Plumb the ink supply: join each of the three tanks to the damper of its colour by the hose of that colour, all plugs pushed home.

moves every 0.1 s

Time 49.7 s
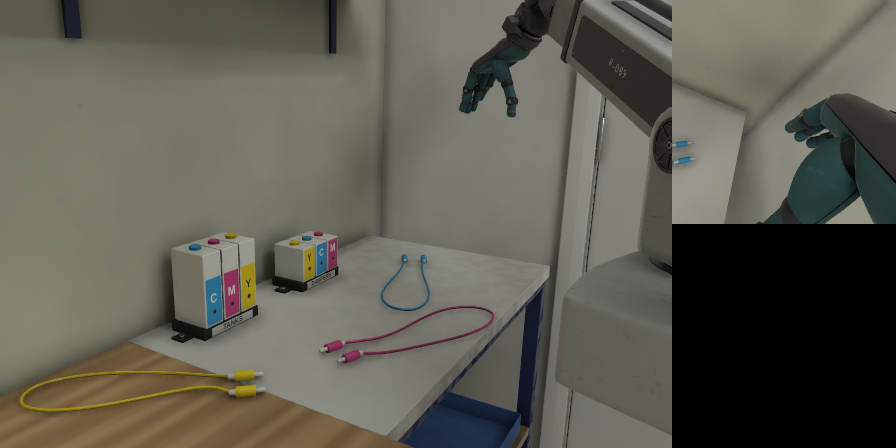C514 R575514545500600501441500581093t515490622i521603619m504605623r487605619l472601598e595474502

R500500501
Rm500499500
Ri498500500m500485501r500493502l500498501
Ri496500500m500461494r500464501l501481507
Ri495500500m501443477r501442485l504457503
Rm502451466r503441464l509441481
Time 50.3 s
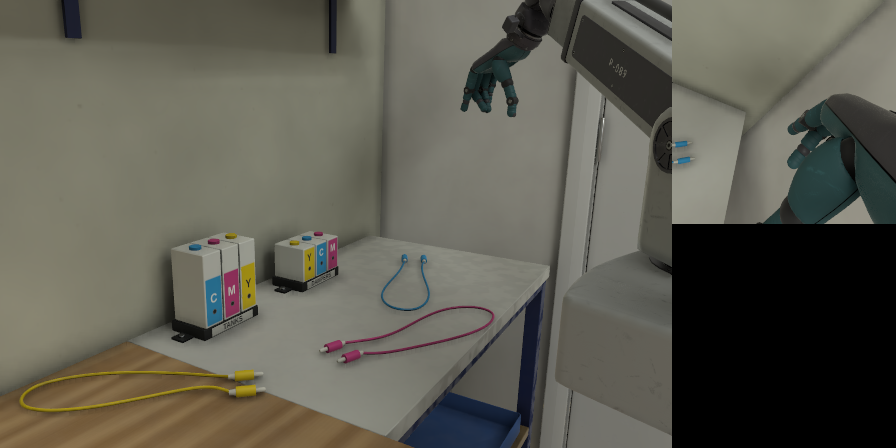C514 R575514545500600501441499581074t515490622i517603619m505554610r487556614l474568605e595474502

Rm502473472r504464463l509454467
Rr502486474
Rm501497494l503495489
Rr501499495l501499498
R499498501l501499498
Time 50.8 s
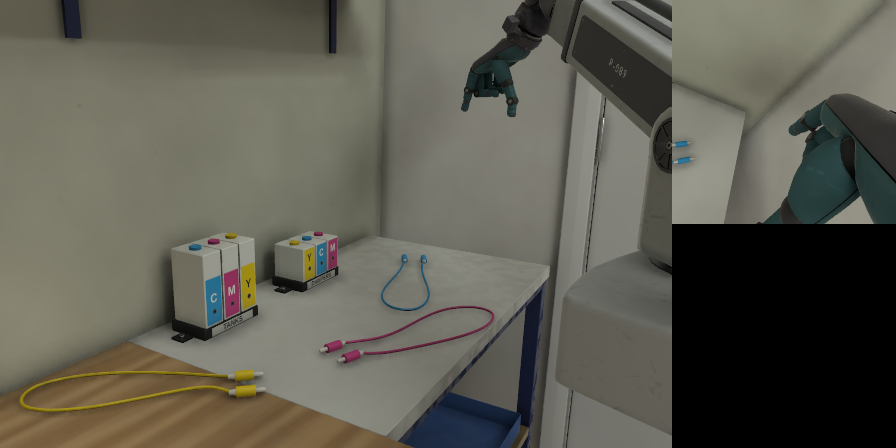C514 R575514545500600501441499581065t515490622i516603619m507536587r491532581l481533574e595474502

R499491501e499491501
R499483501r500499498l501499498e499482500
R499477501e500477500
R500476500l501500499e500476500
R500476500r500500499e500476500
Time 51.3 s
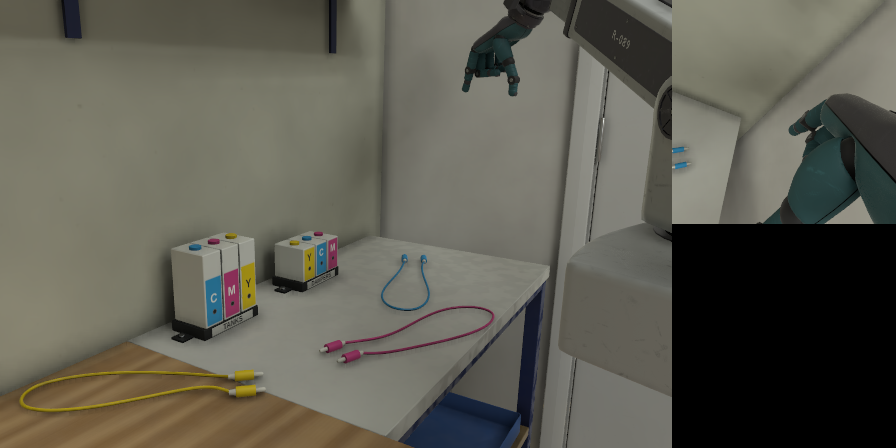C514 R575503545500600501441499581065t515490622i516603619m507536587r492531579l482532571e595464502

R500477501e500477500
R499481501e500481501
R499484501e500483500
R499490501e499489500
hold
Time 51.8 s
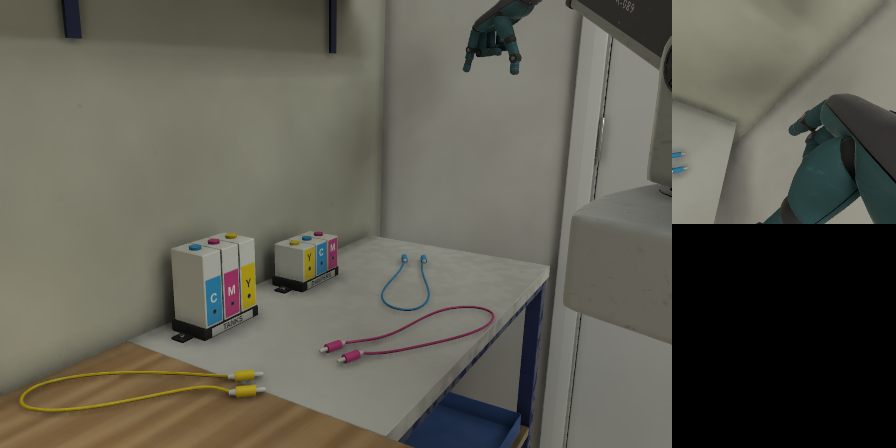C514 R575495545500600501441500581065t515490622i516603619m507536587r492531578l482532571e595454502

hold
hold
R500499501
hold
R499500501500502500500t500503500i500497501
R499501501500505500500t500507500i499494502
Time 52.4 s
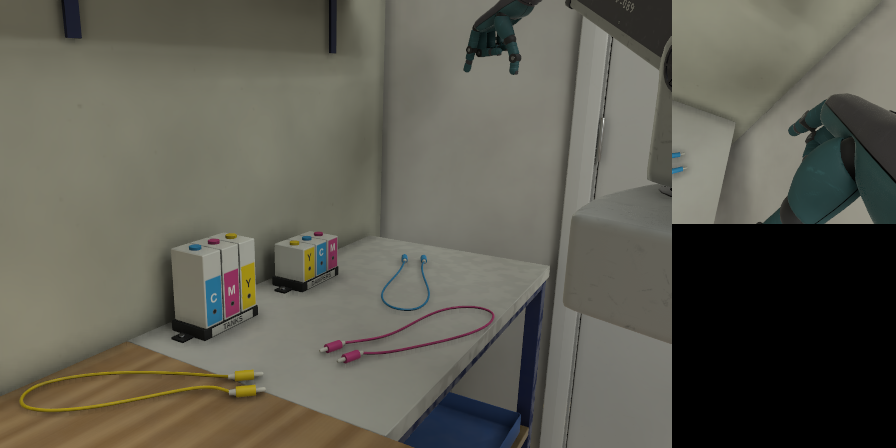C514 R575495545500600501443499582062t515492622i516602619m507536587r492531578l482532571e595454501

R497505500500511500500t500510500i499492502
R494510499499519500500t500510500i500491502
R490517499499525501500t500509497i500491498
R486525499500530501500t500511490i500491493
R482532498500533500500t500510487i500491488
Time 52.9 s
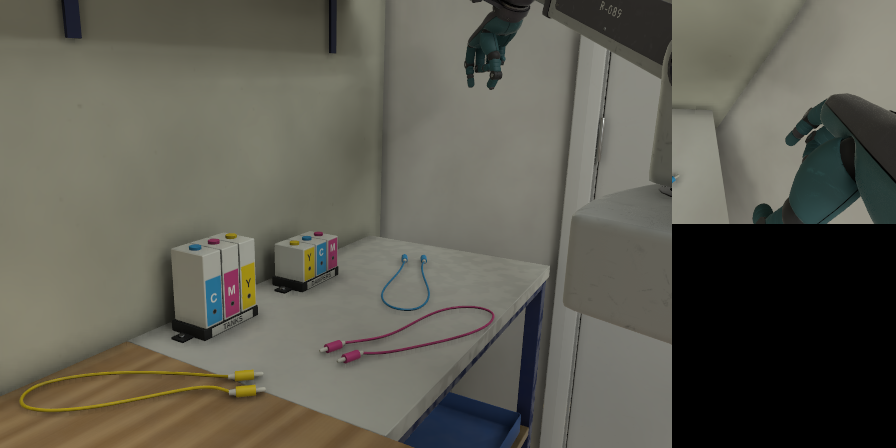C514 R570504545498600500483500599037t515509616i515586617m507536587r492531578l482532571e586461496

R477540496500534500500t501509489i501491487
R474546496500534500500t501508493i501490491
R472550496501534500500t501509495i501490496
R471553496501534500500t501510496i501490498
R470554495500533501500t501509498i501494500
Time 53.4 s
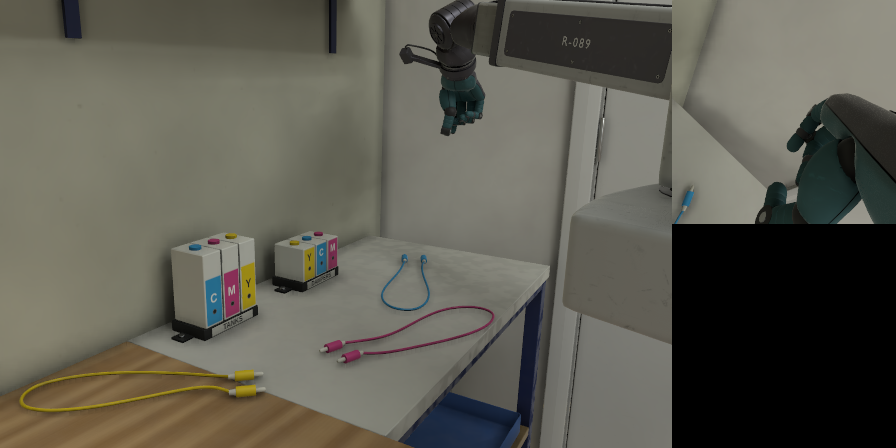C514 R556530542497600501545500589015t517524604i517571605m507536587r492531578l482532571e561481492

R471554496500533501500t501504499i501495499
R471554497501534500500t500502500
R472554497501534500500t500501500
R473552498501534501500t500498500i500499500
R477548499500534501500t500503498i501494498m500499498r500500497l501500498
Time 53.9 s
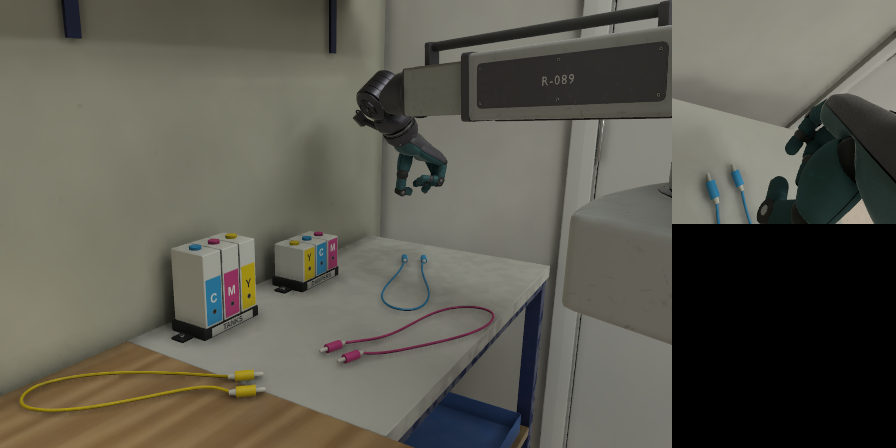C514 R540560540498600505590500545010t517526604i518567605m507536587r492531578l482532571e534506500

R480543500500534501500t500501500i499500500m499500500r499500500l501500500
R485537502501532501500i499502501l500500501
R489530503500529500500m500501501r500500501
R493521503500523500500
R497513503500516501500
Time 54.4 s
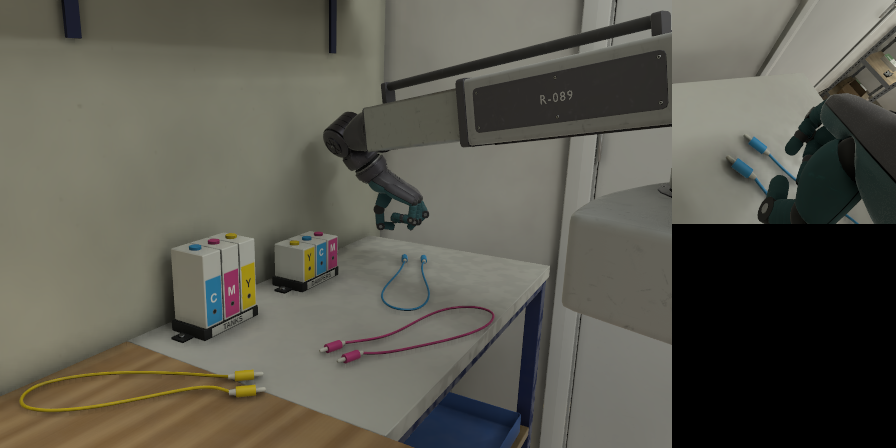C514 R534576541501600507600500494009t517528604i518567605m506537587r491531578l481532571e520522514

R500506502500509501500
R500502502
R500500501
R500500500499500500500
hold
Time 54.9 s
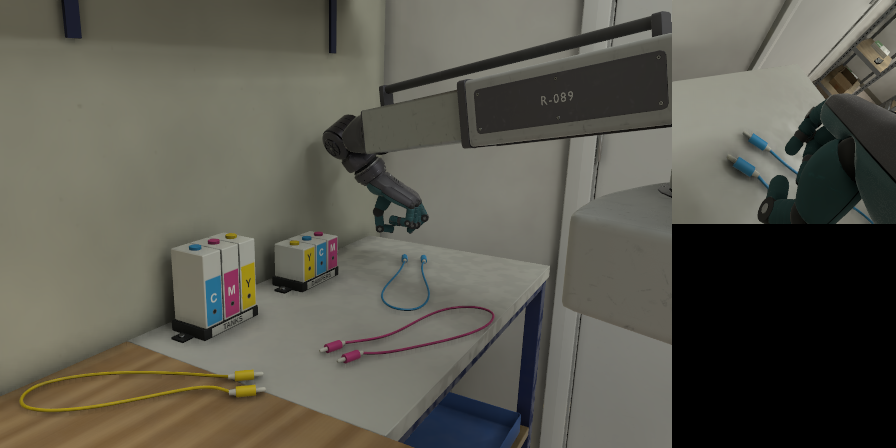C514 R534577541501600507599500488009t517528604i517567605m506537587r492531578l482532571e519523517

hold
R501502502
R503506503
R504512505
R506519507
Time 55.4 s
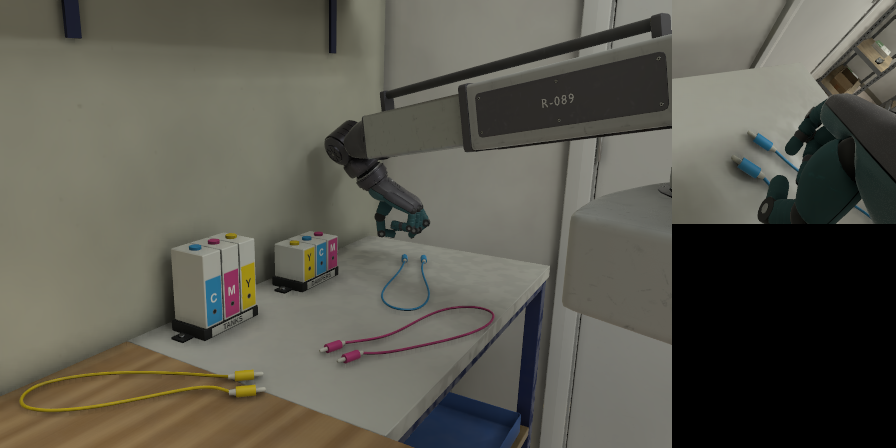C514 R535581543501600507599500488009t517528604i517567605m506537587r492531578l482532571e520526518

R507524508
R506525507
R504523505
R502518503
R500513501
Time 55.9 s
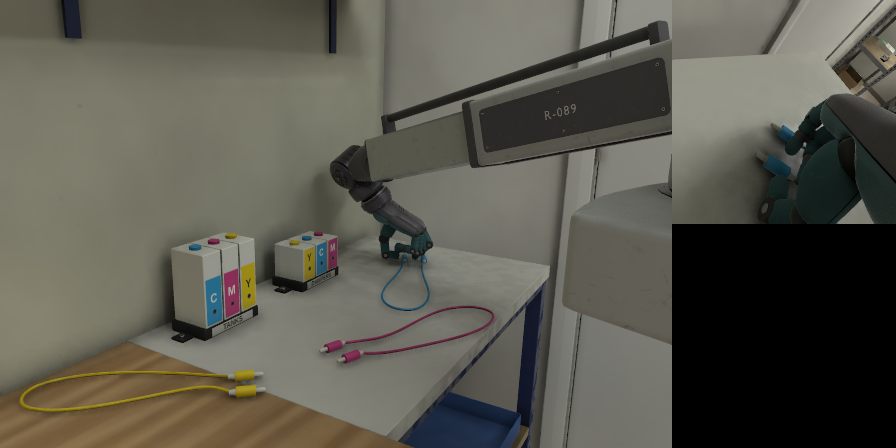C514 R537593545501600507599500488009t517528604i517567605m506537587r492531578l482532571e522536521

R500507500
R500504500
R500503500
Rt500503500i500497500
R500503501t500505500i500496500
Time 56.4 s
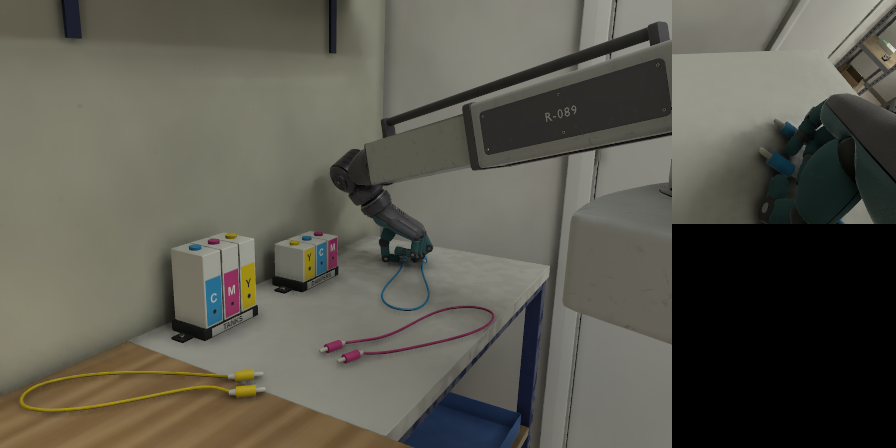C514 R537594545501600507599500488007t517529604i518566604m506537587r492531578l482532571e522538521

hold
Ri500496500
R500503500t500502500i500496500
Rt500502500i500496500
Rt500503501i500496500
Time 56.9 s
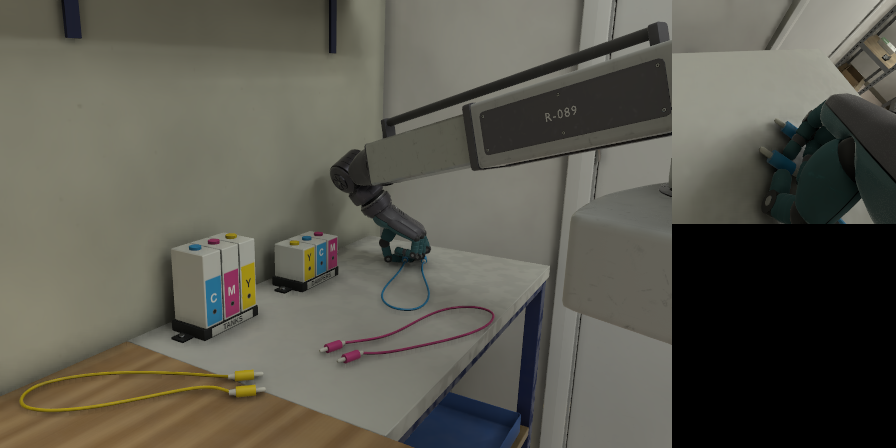C514 R537594545501600507599500488000t517534603i519559604m506537587r492531578l482532571e522538521

R500503501t500500501i500500501
Rt501506497i501494496m500499498r500500498l501500498
Rt502514492i503487491m500498496r500499496l502499496
Rt503520488i504482486m500498496r500499496
R500503500i504483488m500498496r500499496l502499496
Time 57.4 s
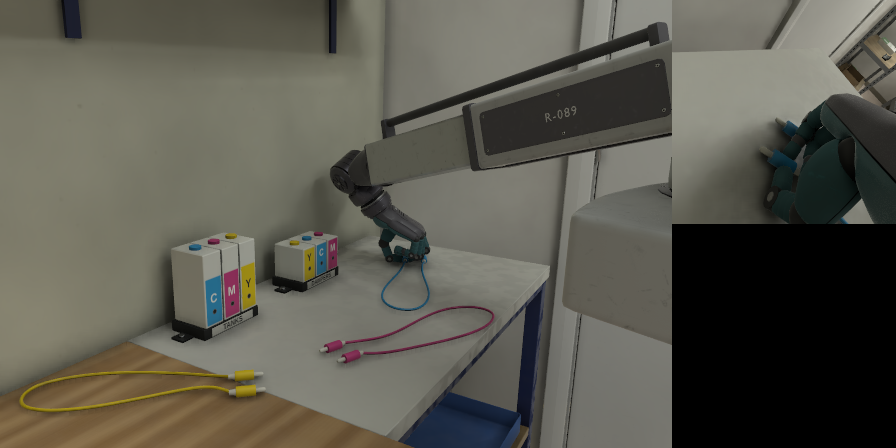C514 R537595545500600507599500488000t518536602i519557602m507535583r492530575l483531567e522538521

Rt503520489i504481487m500498496r500499496l502499496
R500503501m500499496r500499496l501499496
Rm500499496r500499496l501499496
Ri504481486m500499496r500499496
Rm500499496r500499496l501500498
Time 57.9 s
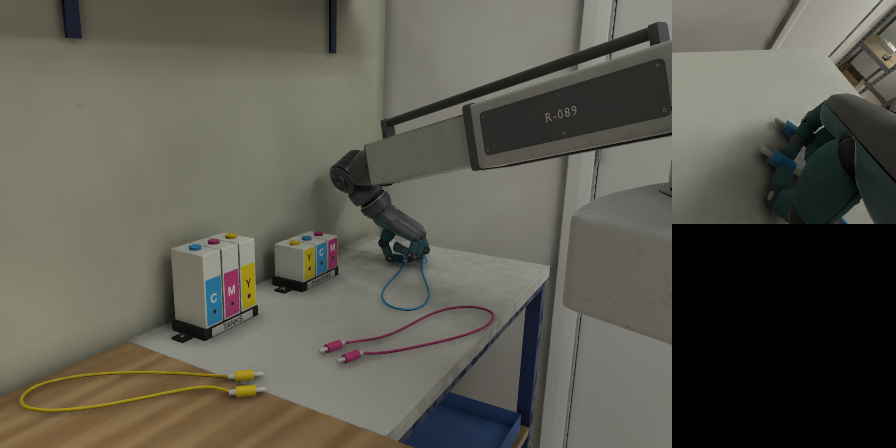C514 R537595545501600507599500488000t518537603i519558603m507533577r492529570l484529561e522538521

Rm500499496r500499496l500501498
Rm500499496r500499496
R500500500
R499492499500499500500m500500497r500500497l500501499
R498482494500496500500
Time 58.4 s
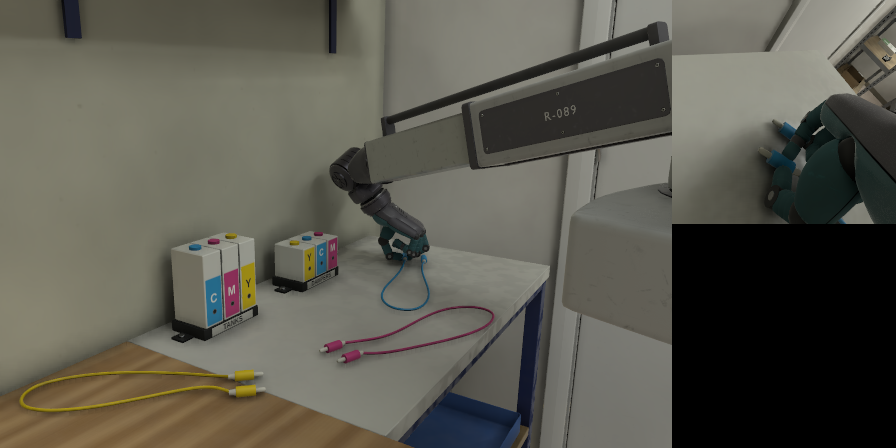C514 R537592545500600507599500490000t518537604i519557603m507532571r492528566l483531558e522537520

R495470485500491500500t503520486m500501498
R490466474500484500500
R486469462500477500500r500501498l501500500
R482476453500472499500
R479487446500469499500
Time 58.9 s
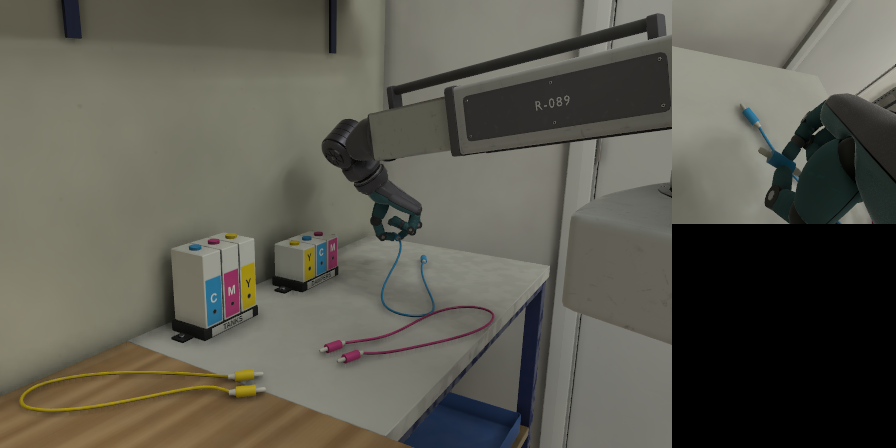C514 R529577525498600507596499529000t517537603i519557603m507533570r492529564l483531557e521523496

R475498445499468500500
R474508449499468500500
R474514457499468500500
R475518469500471501500
R479519481499477501500
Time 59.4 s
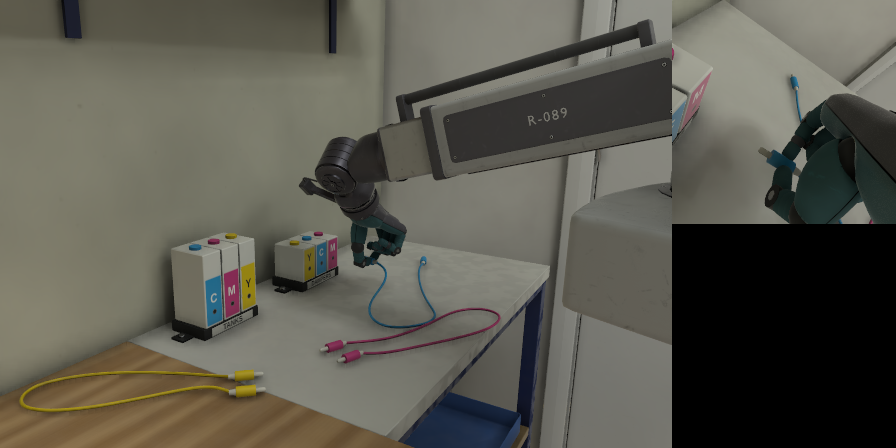C514 R516582503496600506568499573000t517537604i519558603m507533570r493529564l483531557e521526462

R486515492499484501500
R492510499499491501500
R497504501500496501500
hold
hold
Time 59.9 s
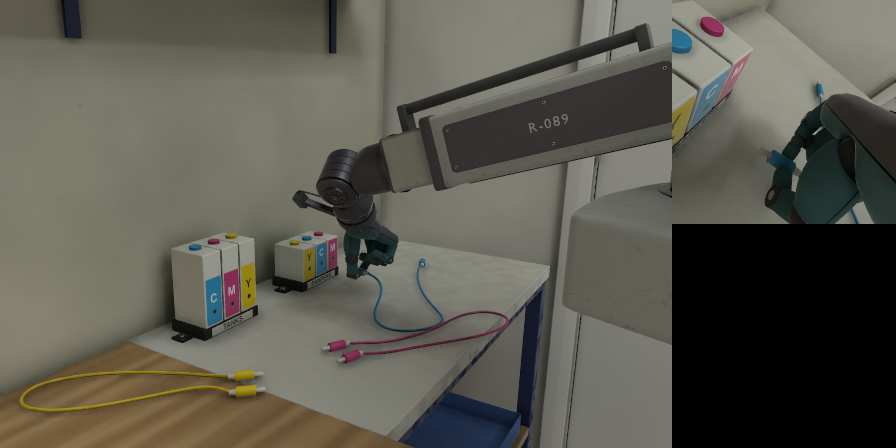C514 R512586501494600505555499584000t517537604i519558603m507533570r493529564l483531557e522529459

hold
hold
R500501502
R500501503
hold
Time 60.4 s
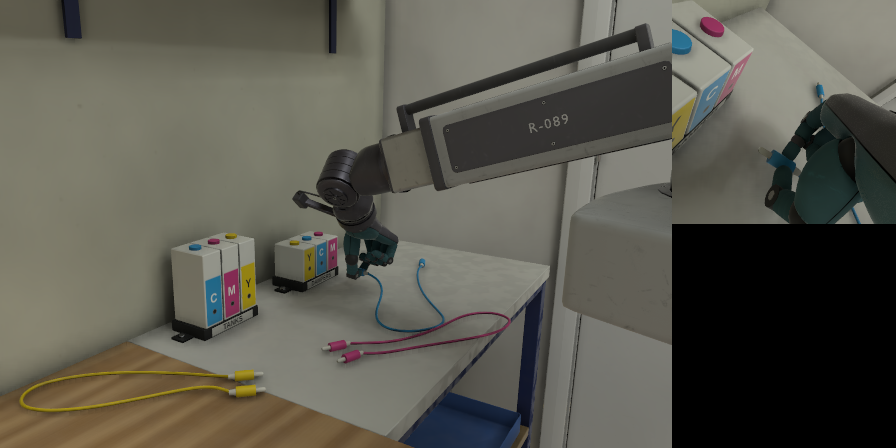C514 R512586501494600504555499584000t517537604i519558603m507533570r493529564l483531557e522529459

hold
hold
R497500503499501500500
R493500506
R488499509500502500500
R484499511500503500500
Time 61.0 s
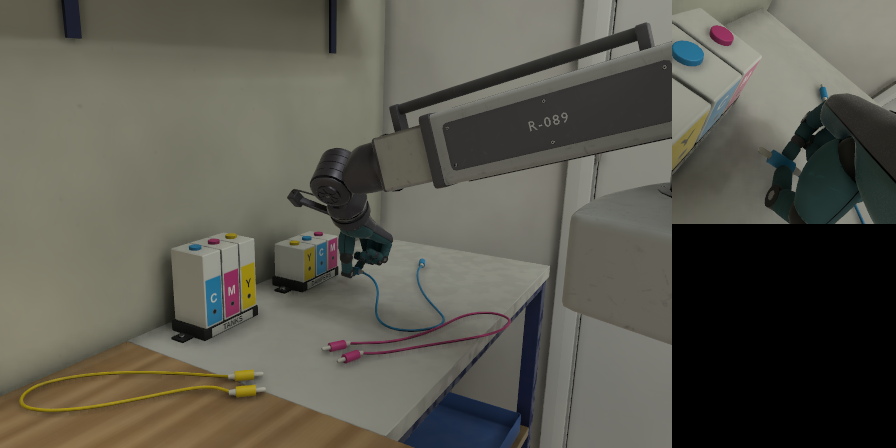C514 R509586503494600504556500583000t517537604i519558603m507533570r493529564l483531557e518529462

R482499512500502500500
R483499512500502500500
R487499509
R490500507
R494500505
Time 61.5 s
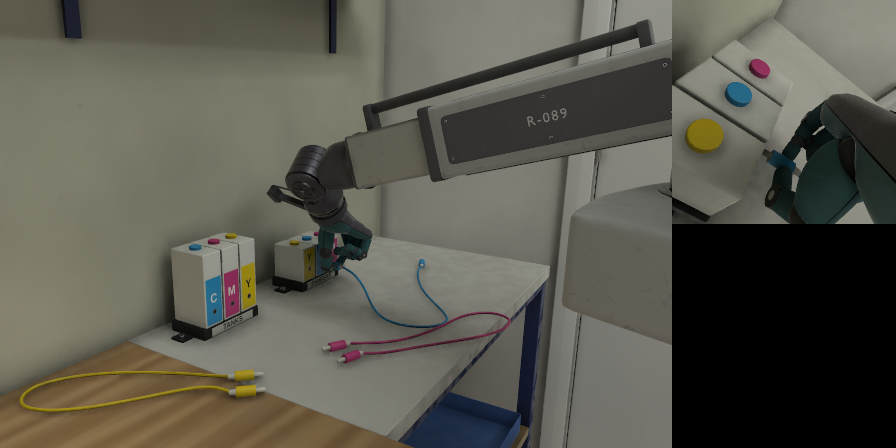C514 R501586508495600504559500581000t517537604i519558603m507533570r493529564l483531557e509529467

R496500504500501500500
R497500504500503500500
R497500503501505501500
R497500502
R498500502500501500500
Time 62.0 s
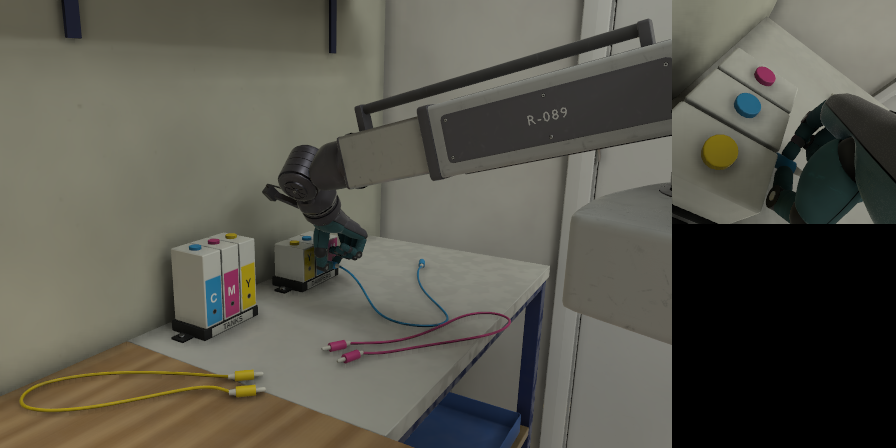C514 R499586510494600505563499578000t517537604i519558604m507533570r493529564l483531557e507530468

hold
hold
R497500502500503500500
R496500503500506500500
R495500504500507500500
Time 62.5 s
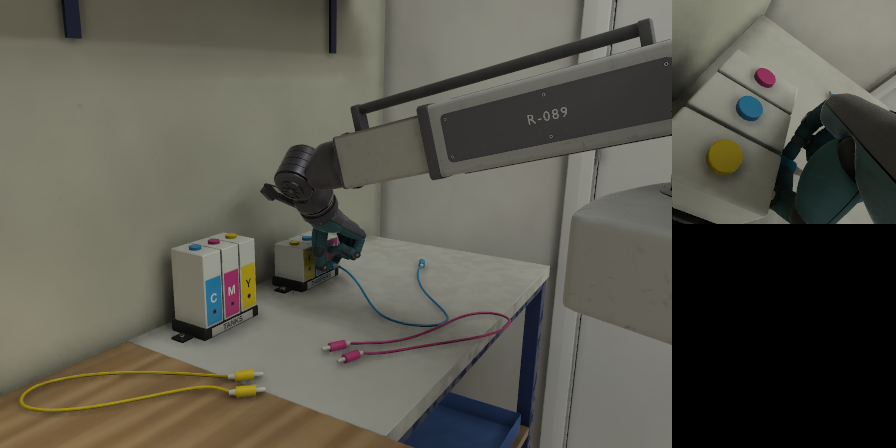C514 R499586510495600505567499575000t516537604i519558604m507533570r493529564l483531557e505530469

R495500504500507500500
R495500504499506500500
R494501505499504500500
R493501506t507519485i504481486r499500498
R493501505
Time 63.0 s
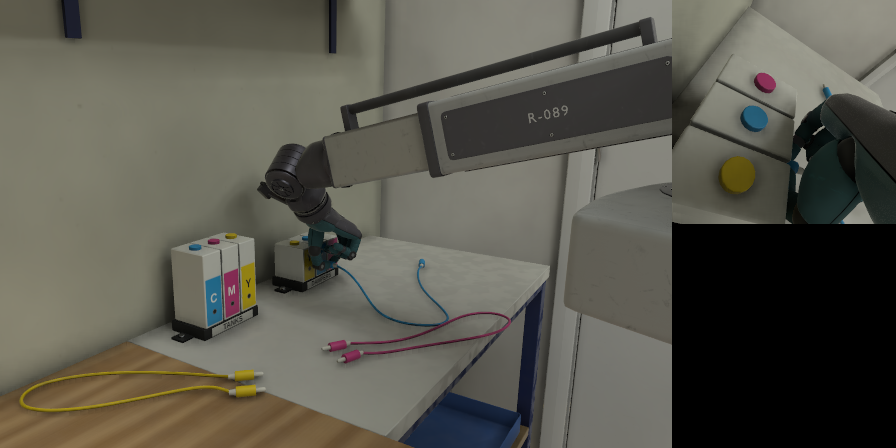C514 R497586511495600506573500568000t514538604i519558603m507533570r492529564l483531557e501530472

R494501504
hold
hold
R499500502500491500500
R502500501500483500500
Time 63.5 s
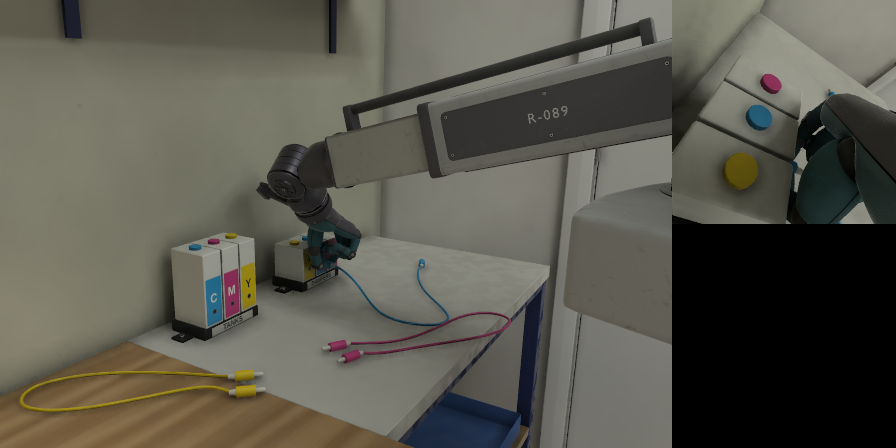C514 R497586511494600505567500574000t516538604i519558604m507533570r492529564l483531556e502530471

R504500500500486500500
R504500499500493500500
hold
hold
R499500502500502499500
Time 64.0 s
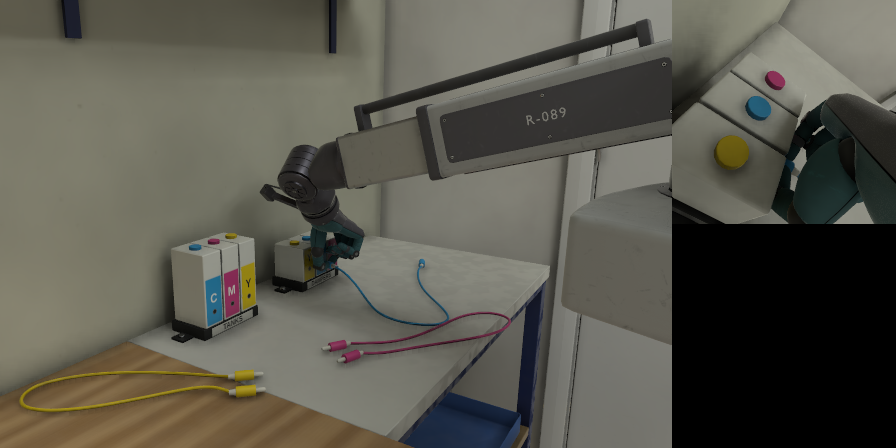C514 R498586511494600505559500580000t519537604i519558604m507533570r492529564l483531556e507529469

R496500504500504499500t503516489i503485490r500500499
R497500503t502506497i501495497l500500501
R499499502t501499500i501500500r499500500l499500500
R501495501499501501500i500500499r499500500l501500500
R504488501499503500500t502499500i500500499r500500499l501500500
